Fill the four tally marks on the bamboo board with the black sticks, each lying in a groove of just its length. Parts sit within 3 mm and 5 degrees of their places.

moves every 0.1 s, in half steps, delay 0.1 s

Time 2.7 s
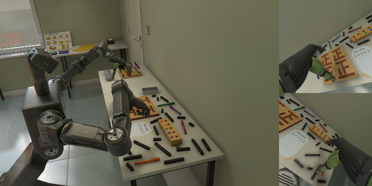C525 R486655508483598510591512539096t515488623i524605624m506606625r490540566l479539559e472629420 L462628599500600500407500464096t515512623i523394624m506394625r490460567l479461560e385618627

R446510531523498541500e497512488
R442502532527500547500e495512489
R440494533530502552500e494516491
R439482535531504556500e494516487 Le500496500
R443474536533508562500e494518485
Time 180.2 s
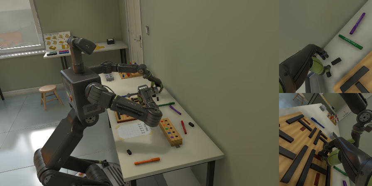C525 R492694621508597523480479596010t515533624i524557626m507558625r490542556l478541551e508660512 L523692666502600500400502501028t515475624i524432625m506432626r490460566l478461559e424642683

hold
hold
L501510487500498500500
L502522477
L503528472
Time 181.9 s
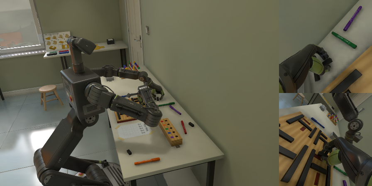C525 R492694620508597523480479596010t515533624i524557626m507558626r490543556l478542551e508660512 L524705660502600500400502500028t515475624i524432625m506432626r490460566l478461559e426648679

hold
hold
hold
L498496499t500493499i500504500m500506499
hold
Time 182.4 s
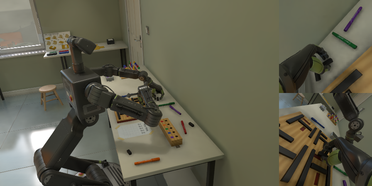C525 R492694620508597523480479596010t515533624i524557626m507558626r490543556l478542551e508660512 L524704660502600500400502500027t515474625i524432625m506432626r490460566l478461559e426647680

Li500504500
Lt500496500i500505500m500504500
Lt500497500m500504500
Lt500497500i500505500m500504500
Li499501500m500501500
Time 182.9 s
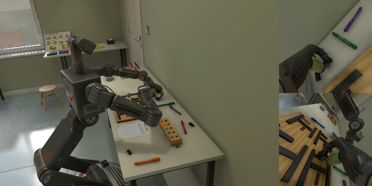C525 R492694620508597523480479596010t515533624i524557626m507558626r490543556l478542551e508660512 L524704660502600500400502500013t515467625i524439625m506440625r490460566l478461559e426647680

L498500501t501491497i499503498m500503498r500500498l501500499
Lt502484495i499506498m500505497r500500497l501500497
Lt502483494i499507498m499507497
Li499508498m499508497r500500497
Li498509497r500500497l501499497
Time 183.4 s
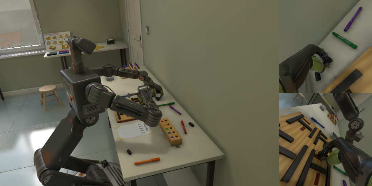C525 R492694620508597523480479596010t515533624i524557626m507558626r490543556l478542551e508660512 L524704660502600500400502500010t515465624i524439625m506440625r490460563l479461557e426647680

hold
Lr500500497
Lr500499497l500500498
L498496499
L498490499
L500480500t501484495r500499498l500499499
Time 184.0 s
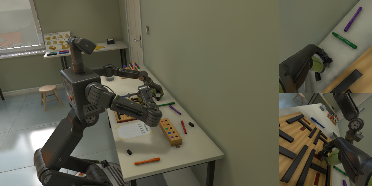C525 R492694620508597523480479596010t515533624i524557626m507558626r490543556l478542551e508660512 L524704660502600500400502500010t515465624i523439625m506440625r490459559l479460553e426647680

L500466500
L498456499501500502500
L498446499r499499499l500499499
L500444500499500502500
L500452500
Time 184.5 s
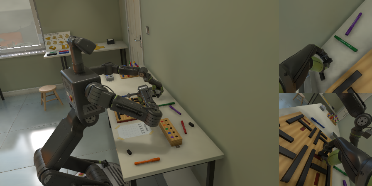C525 R492694620508597523480479596010t515533624i524557626m507558626r490543556l478542551e508660512 L524695660501600500400501500010t515465624i523439625m506440625r490458557l479459552e426643681

L498466499
L498480499
L498492501
hold
hold
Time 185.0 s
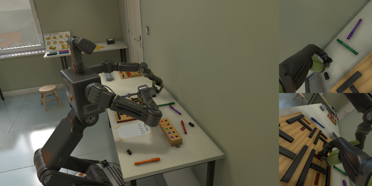C525 R492694620508597523480479596010t515533624i524557626m507558626r490543556l478542551e508660512 L524688660500600500400500500010t515465624i523439625m506440625r490458556l478458551e426639681

R498510499502498499500
R496520499504496499500
R496520499
R498516499t501518494i497490496
R498510499
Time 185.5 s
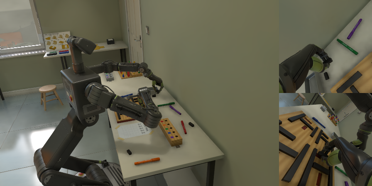C525 R492698620508596525478477595010t515533624i524557626m507558626r490543556l478542551e507662511 L524688660500600500400500500010t515465624i523439625m506440625r490458556l478458551e426640681

hold
R496500499499500502500
R493500498497500505500
R498502499495500514500
R504502501493500520500
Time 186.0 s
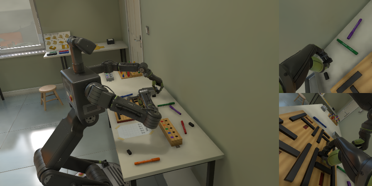C525 R491700620506597524478478595010t514533624i523557626m507558626r490543556l478542551e506662511 L524688660500600500400500500010t515465624i523439625m506440625r490458556l478458551e426640681

R504502499490500515500
R501502496486500504500
R498502501480500495500 Lt500484494i499508497r500499499
R498502507476500494500
R498502507480500495500
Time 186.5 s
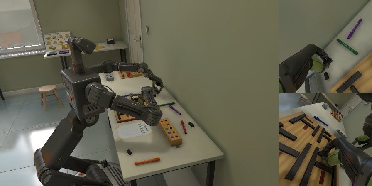C525 R492700620498599513480487597010t514533624i523558626m507558626r490543556l478542551e508660516 L524688660500600500400500500010t515465624i523440625m506440625r490458556l478458551e426640681

R497502505486500495500
hold
hold
hold
R500500500t501509497i500495498m500496498 L482498496500502500500
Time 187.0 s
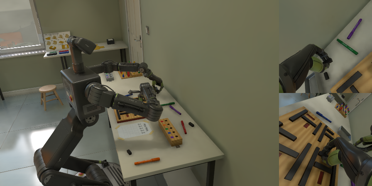C525 R492701620501600501480499598010t515533624i523557626m507558626r490543556l478542551e510658522 L524688660500600500400500500010t514465624i523440625m506440625r490457556l478458551e426640681

Rt500499500i500499500m500499500 L465498495502508499500e474496519
R500498500t500498500i500502500m500502500 L451498495501518498500e462498527
R498496501t500496500i500504500m500504500 L442496493503528495500e451500532
R498488501t500495500i500507500m500507500r500499502l500499501 L435498490503534495500
R501476498500502500500t500499500i500503500m500503500r500498504l500499504 L431498490503536495500
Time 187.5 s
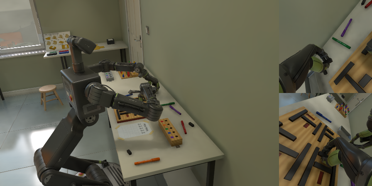C525 R492701621501600501480499598015t515530624i523560626m507560626r490543556l478542551e510658522 L515688658503600501401502513010t514465624i523440625m506440625r490457556l478458551e418639687

R514468490500506500500t500496500i500506500m500506500r500499504l500499503 L429498490500536494500
R525468479500510500500t500498500 L429498490500536494500
R542472462500520500500r500500502l501498503e504476460 L431498490500538494500t502484494i499507498
R559476449500530500500m499501499r500500502 L431498490500538494500
R573480439500536500500l501499503 L430498488500536494500
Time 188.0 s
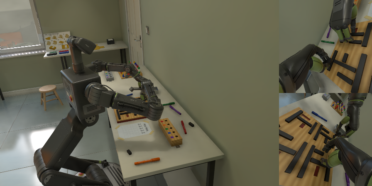C525 R498694616501600501489499599027t515526624i524567626m507568626r490541561l478540555e511654517 L496688656509600501411507546010t514465624i523440625m506440625r490457556l478458551e401641694

R577484434501538502500r500500502 L431498490498536494500
R579488433500538500500r500500502l501500502 L431500491498538494500
R580490435500536500500r500500502 L431500491498538494500
R580494435500536500500r500500502 L431504491498536494500
R579498433500538500500l500501501 L431504491498536494500
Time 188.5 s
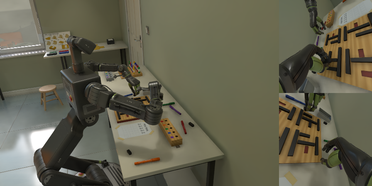C525 R519690599501600501524498597027t514526624i524568626m506568625r490541564l479538559e508649499 L478688653515599497433513573010t514465624i523439625m506440625r490457556l478458551e385643697

R579498433499538498500r500499501 L431506491498538494500e457498501
R581498433499538498500r500499501 L431506491497538495500
R579498433500538500500e487482466 L433508491497536495500
R579498433500538500500 L436510492497536495500
R580498435500536500500 L445512494497534497500
